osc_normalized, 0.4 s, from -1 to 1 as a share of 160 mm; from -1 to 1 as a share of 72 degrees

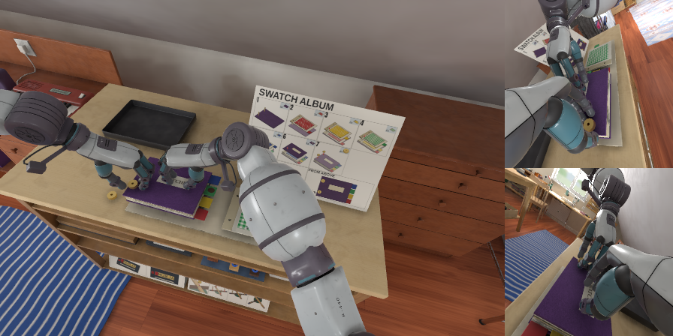R 693 4 99, -4 29 -96, -15 95 29, 26, tips 21 35 153, 30 81 155, 6 82 154. L 637 120 92, 1 1 -100, -57 82 0, 31, tips 22 -33 153, 33 -85 155, 9 -83 155. Base. Camera 369 -301 672, 61 19 -77, 37 -92 7

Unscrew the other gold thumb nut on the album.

[0.000, 0.000, 0.000, 0.000, 0.000, 0.000, 0.48, 0.000, 0.000, 0.000, 0.000, 0.000, 0.000, 0.000, 0.000, 0.000, 0.005, -0.001, -0.002, 0.001, 0.000, -0.340, 0.49, 0.000, 0.000, 0.000, 0.010, 0.016, -0.003, 0.000, 0.000, 0.000, 0.000, 0.000, 0.000]
